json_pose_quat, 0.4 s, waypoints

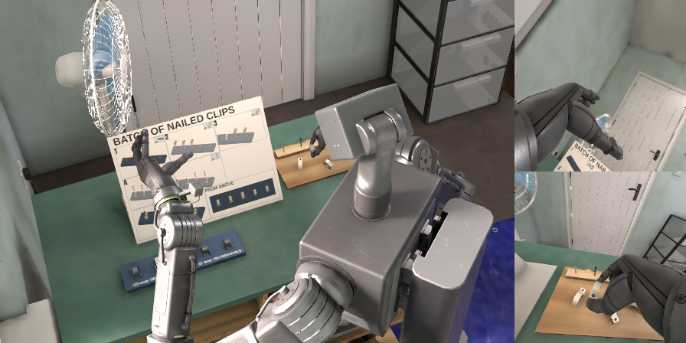R 422 -492 88, 41 26 -87, 54 -84 1, 19, tips 13 17 104, 13 59 105, 5 37 53, -8 35 48, -18 35 43. L 483 35 525, 28 -96 -5, -89 -24 -38, 81, tips 13 10 103, 18 -89 104, 3 -89 105, -11 -90 102, -24 -88 86. Base. Camera -256 835 1550, 38 -58 -72, -86 -51 -4
{"right": {"position": [0.422, -0.492, 0.088], "rotation": [0.069, -0.928, -0.275, -0.242], "gripper": 0.019, "thumb": [0.013, 0.017, 0.104], "index": [0.013, 0.059, 0.105], "middle": [0.005, 0.037, 0.053], "ring": [-0.008, 0.035, 0.048], "little": [-0.018, 0.035, 0.043]}, "left": {"position": [0.483, 0.035, 0.525], "rotation": [0.299, 0.483, -0.540, 0.621], "gripper": 0.081, "thumb": [0.013, 0.010, 0.103], "index": [0.018, -0.089, 0.104], "middle": [0.003, -0.089, 0.105], "ring": [-0.011, -0.090, 0.102], "little": [-0.024, -0.088, 0.086]}, "base": [0.000, 0.000, 0.000]}

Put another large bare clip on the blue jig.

{"right": {"position": [0.410, -0.388, 0.102], "rotation": [0.080, -0.919, -0.305, -0.238], "gripper": 0.004, "thumb": [0.014, 0.028, 0.102], "index": [0.014, 0.048, 0.103], "middle": [0.005, 0.038, 0.053], "ring": [-0.009, 0.035, 0.047]}, "left": {"position": [0.482, 0.036, 0.525]}}
